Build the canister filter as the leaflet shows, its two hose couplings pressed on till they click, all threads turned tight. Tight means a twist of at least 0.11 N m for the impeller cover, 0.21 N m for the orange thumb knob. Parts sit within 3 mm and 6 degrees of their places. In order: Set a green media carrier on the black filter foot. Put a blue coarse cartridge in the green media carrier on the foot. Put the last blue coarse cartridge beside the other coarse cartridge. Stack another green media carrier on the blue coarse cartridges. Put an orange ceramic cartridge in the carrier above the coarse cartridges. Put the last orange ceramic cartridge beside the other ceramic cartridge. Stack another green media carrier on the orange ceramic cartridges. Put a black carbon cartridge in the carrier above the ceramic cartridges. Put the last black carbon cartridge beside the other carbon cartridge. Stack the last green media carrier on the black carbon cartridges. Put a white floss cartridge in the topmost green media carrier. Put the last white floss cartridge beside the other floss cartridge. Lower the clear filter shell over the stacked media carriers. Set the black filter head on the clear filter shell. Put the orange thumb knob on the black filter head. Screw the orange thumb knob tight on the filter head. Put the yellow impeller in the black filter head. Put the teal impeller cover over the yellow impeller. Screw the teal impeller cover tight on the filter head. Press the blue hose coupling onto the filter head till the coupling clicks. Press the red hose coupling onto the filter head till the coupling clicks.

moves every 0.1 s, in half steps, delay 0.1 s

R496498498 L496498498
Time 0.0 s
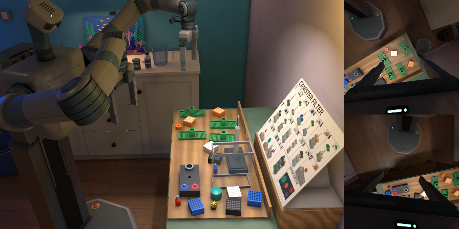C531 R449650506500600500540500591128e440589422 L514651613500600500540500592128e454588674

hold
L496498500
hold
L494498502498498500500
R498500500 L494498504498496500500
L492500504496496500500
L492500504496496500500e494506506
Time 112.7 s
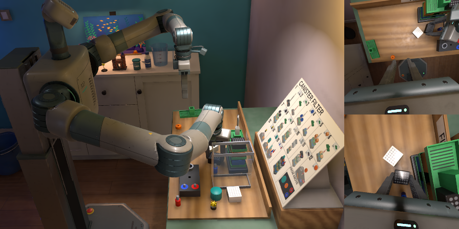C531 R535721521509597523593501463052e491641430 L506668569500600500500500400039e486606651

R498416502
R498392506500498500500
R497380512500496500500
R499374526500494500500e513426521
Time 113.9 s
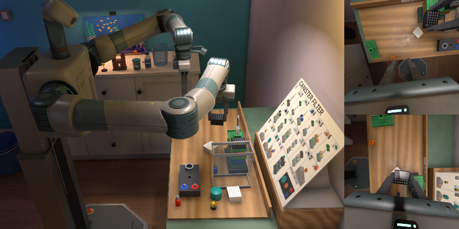C531 R540681538504597523598501482052e498620446 L506668569500600500500500400039e486606651

R578482458502478498500
R560498463500484498500
R541508472500488498500
R519514485
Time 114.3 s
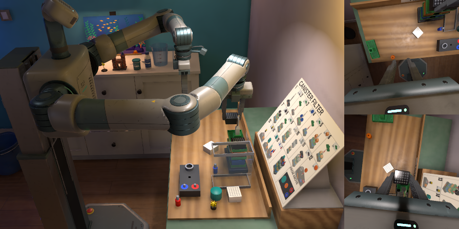C531 R554678532501597525600501496052e499620450 L506668569500600500500500400039e486605651

R506514494
hold
R498504498
hold
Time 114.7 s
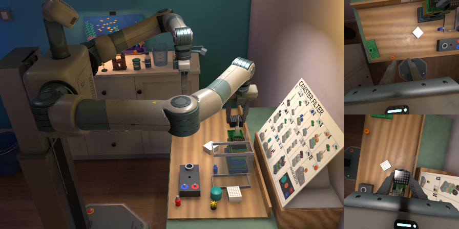C531 R556681530500597524600500499052e499621450 L506668569500600500500500400039e486605651

hold
hold
R498506496500502500500
R498516492
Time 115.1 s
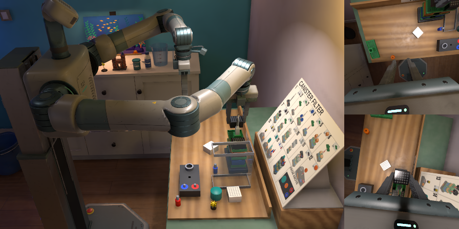C531 R557681530500597524600500499052e499621450 L506668569500600500500500400039e486605651

R497528490
R497534490
R498536492
R498534494
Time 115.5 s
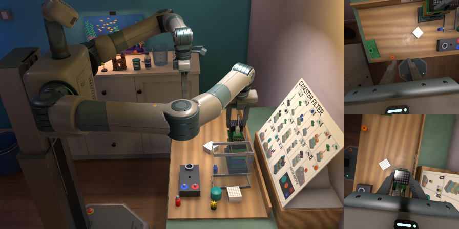C531 R557687529500597524600500498052e499624449 L506668569500600500500500400039e486606651

R496528494
R498522496
R498516498500500500500
R498514500
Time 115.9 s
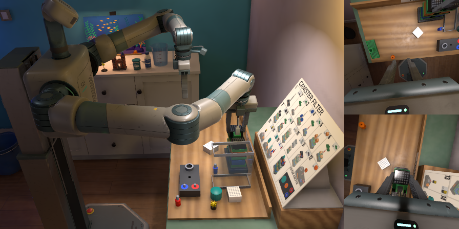C531 R556692528500597524600500498052e499627448 L506668569500600500500500400039e486606651

R498510500
hold
hold
hold
R498498498500500500511
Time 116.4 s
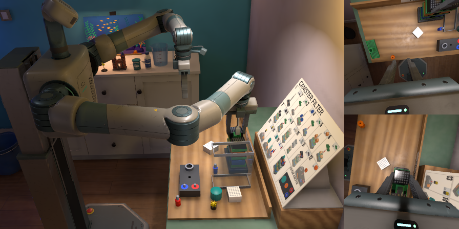C531 R557694528500597524600500498052e499628449 L506668569500600500500500400039e486605651

hold
hold
hold
R496490500 L498502504
R496476500 L501510514500500504500
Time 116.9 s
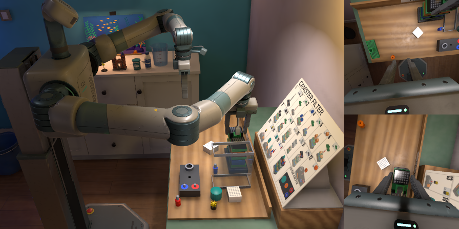C531 R557694528500597524600500498063e499628449 L506668569500600500500500400039e486606651

R494460498 L504524532500498508500
R488452497 L507536552501498512500
R468452496496500500500 L510550572499498516500
R438460493494500500500 L513560587499498520500
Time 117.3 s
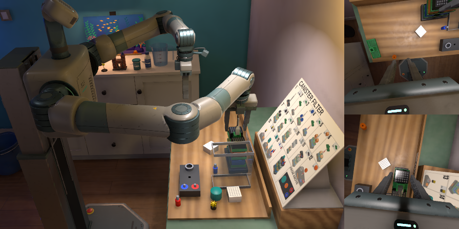C531 R556688528500597524600500498063e498625448 L507672574496600500501500400039e484609655

R405472491490500501500 L513568595499496522500
R381480484488500501500 L513570599501496524500e468546544
R367486483486500501500 L515572599501496524503e474542533
R361490481486500503500e486472461 L515572601501498524500e475540525
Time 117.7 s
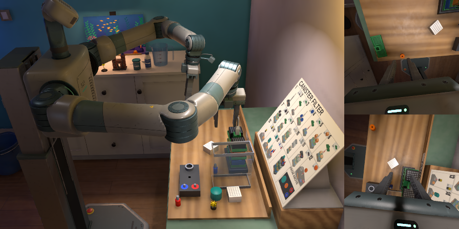C531 R542683527501598519600500498063e497621441 L509683590483598499503499400039e478618664

R361490481486500503500 L517572601499498522500e481544523
R359490481486500503500 L515570601499498522500e485540517
R359490481486500503500 L515568591501496520500
R359492481486500503500 L512564577501498518500
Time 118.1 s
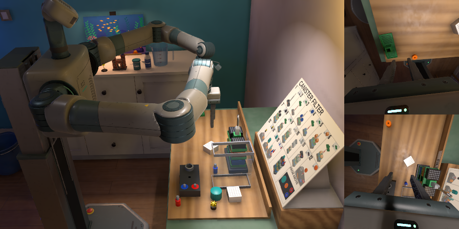C531 R519681524501599511600499497063e494615435 L513696608468595498504499400042e473625669

R367494483486500503500 L507556556501498512500
R379500484488500503500 L504546532
R401508487490500503500 L501530514502500502500
R429516490492500502500 L500516502
